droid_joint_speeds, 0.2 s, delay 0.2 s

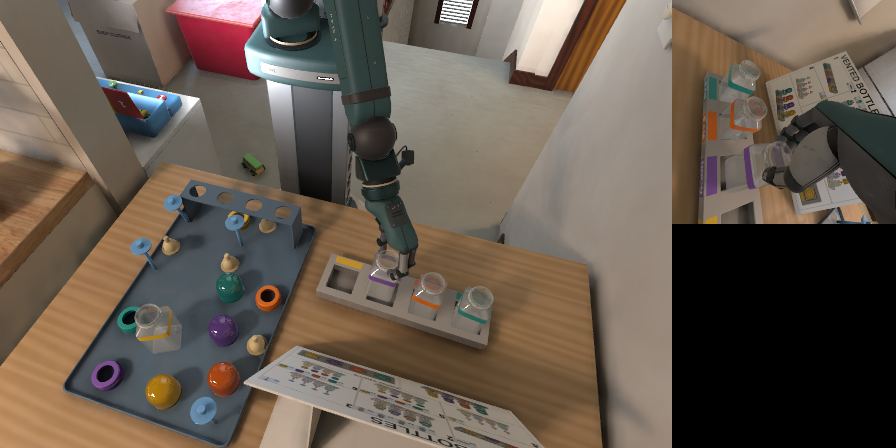R joints -33 40 104 0 -9, 560 331 159, 6 -8 -100, 76 64 0, 34, tips 16 21 124, 22 70 125, 3 70 126. Torso joints 708. Base. Camera 983 313 812, -59 -12 -80, -23 97 2

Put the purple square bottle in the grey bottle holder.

[-0.01, 0.12, 0.02, -0.17, 0.03, 0.80, 0.000, 0.000, 0.000, 0.000, 0.000, 0.000, 0.000, 0.000, 0.000, 0.000, 0.000, 0.000, 0.00]
